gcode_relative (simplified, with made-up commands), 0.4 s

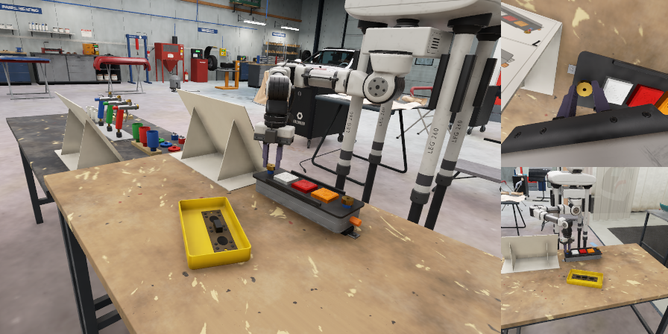R 603 -124 98, 0 0 -100, -48 88 0, 27. Base. Camera 1222 463 407, -63 -69 -36, -75 65 6

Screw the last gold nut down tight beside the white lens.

G91 G1 X-0.2 Y-0.3 Z0.1 A0.0 B0.0 C-42.8 S21.5
